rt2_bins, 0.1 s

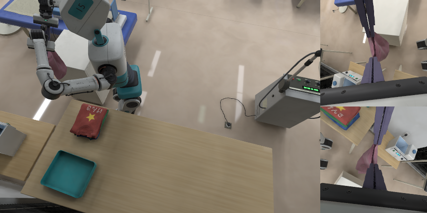R 432 -102 1195, 34 39 -86, 93 0 37, 3. L 434 -6 1194, 34 -38 -86, -93 0 -37, 2. Base. Camera -140 927 2100, -9 -45 -89, -99 16 2

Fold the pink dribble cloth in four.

0 128 128 128 128 128 128 255 128 128 128 128 128 128 255 134 128 140
